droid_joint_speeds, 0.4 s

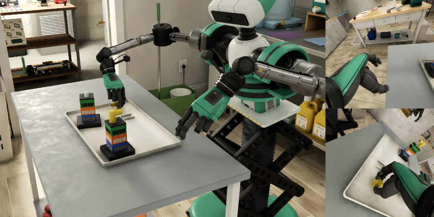R joints 105 65 -100 84 129 -76 -83, 515 -293 37, 0 0 -100, -8 100 0, 21, tips 15 24 124, 24 60 126, 6 60 126, -10 40 66, -22 39 60. L joints 56 93 -26 120 81 -66 67, 510 346 209, 19 -36 -91, -89 -45 -1, 71, tips 15 -3 124, 24 -90 125, 6 -90 125, -10 -41 66, -21 -39 60. Torso joints 179. Base. Camera 962 1161 685, -38 -83 -41, -91 42 -1

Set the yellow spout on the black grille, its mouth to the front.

[0.00, 0.00, 0.00, 0.00, 0.00, 0.00, 0.00, 0.98, 0.002, 0.034, -0.009, -0.002, -0.007, -0.006, -0.002, -0.009, -0.006, 0.000, 0.000, -0.008, 0.002, 0.000, -0.009, 0.00, 0.00, 0.00, 0.00, 0.00, 0.00, 0.00, 0.25, 0.000, 0.000, 0.000, 0.000, 0.000, 0.000, 0.000, 0.000, 0.000, 0.000, 0.000, 0.000, 0.000, 0.000, 0.000, 0.000, 0.000, 0.000, 0.000]
